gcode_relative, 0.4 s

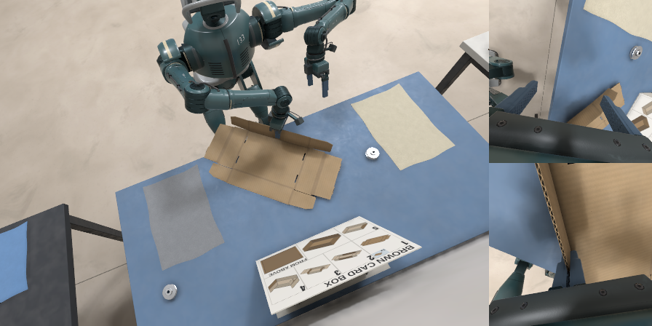R 439 67 823, 12 -13 -98, 68 -71 18, 2. L 366 282 921, 38 -2 -92, 92 -3 38, 110. Base. Camera 945 -193 1776, -43 7 -90, 40 91 -11

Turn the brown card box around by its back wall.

T1 G91 G1 X18.1 Y-4.7 Z-0.5 A0.5 B0.3 C-13.4 S0.0
